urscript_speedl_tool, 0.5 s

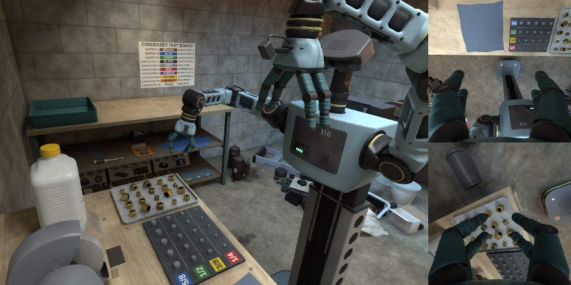R -124 444 966, -25 96 -9, 96 26 10, 39, tips 19 -28 131, 19 28 131, -19 27 131, -19 -27 131. L 152 128 478, 0 100 0, -52 0 86, 112, tips 19 66 131, 19 -66 131, -19 -66 131, -19 66 131. Base. Camera 581, 2 38 92, 100 -5 0

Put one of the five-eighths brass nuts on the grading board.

speedl(in_tool([-0.127, -0.008, 0.035, 0.25, 0.51, -1.69]), a=5) # right
rq_move(166) # right
set_thumb([0.000, 0.000, 0.000]) # right
set_index([0.000, 0.000, 0.000]) # right
set_middle([0.000, 0.000, 0.000]) # right
set_ring([0.000, 0.000, 0.000]) # right
speedl(in_tool([0.000, -0.001, 0.000, 0.00, 0.00, 0.00]), a=5) # left
rq_move(0) # left
set_thumb([0.000, 0.000, 0.000]) # left
set_index([0.000, 0.000, 0.000]) # left
set_middle([0.000, 0.000, 0.000]) # left
set_ring([0.000, 0.000, 0.000]) # left
set_base([0.000, 0.000, 0.000])
